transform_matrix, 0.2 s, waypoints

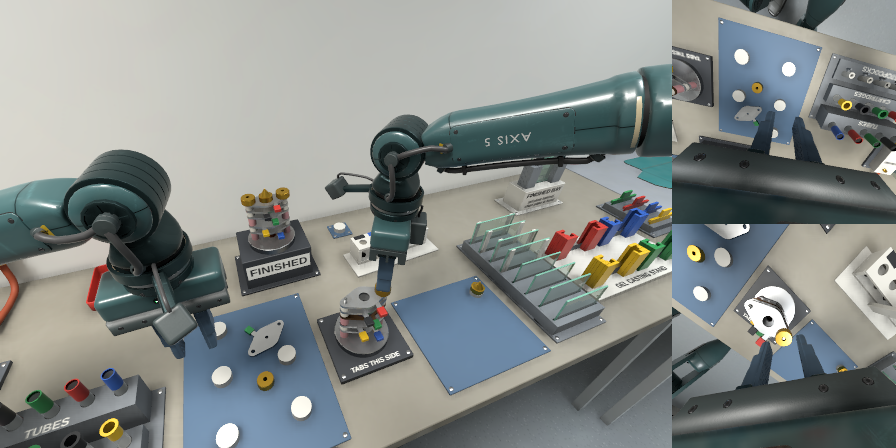R 464 -79 145, -1 0 -100, 98 -22 -1, 35. L 339 171 158, 1 -1 -100, -36 93 -1, 26. Base. Head 0 37. Camera 116 0 504, 80 0 -60, -1 -100 0
right matrix: 0.217 0.976 -0.011 0.464 0.976 -0.217 0.004 -0.079 0.002 -0.012 -1.000 0.145; gripper: 0.035
left matrix: -0.933 -0.359 0.009 0.339 -0.360 0.933 -0.007 0.171 -0.006 -0.010 -1.000 0.158; gripper: 0.026
base: 0.000 0.000 0.000
head: -0.005 0.647

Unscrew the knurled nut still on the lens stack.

right matrix: 0.218 0.976 -0.011 0.464 0.976 -0.218 0.004 -0.079 0.002 -0.012 -1.000 0.144
left matrix: -0.935 -0.354 0.009 0.339 -0.354 0.935 0.001 0.172 -0.009 -0.002 -1.000 0.157
